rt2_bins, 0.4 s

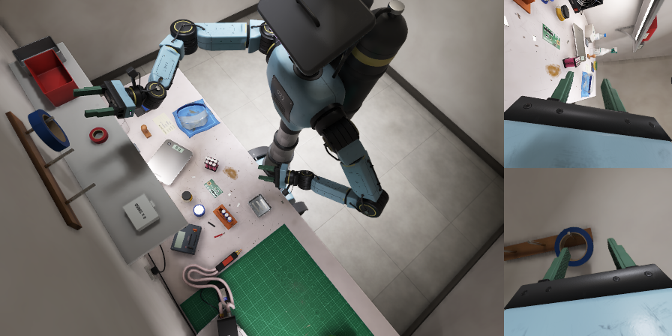R 703 -122 1484, 89 9 44, 10 -99 0, 70. L 195 100 932, 71 -66 -24, -11 -44 89, 52. Camera 585 512 2213, -26 -32 -91, -88 47 8

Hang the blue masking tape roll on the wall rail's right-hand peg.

0 98 124 115 128 128 128 92 128 128 128 128 128 128 135
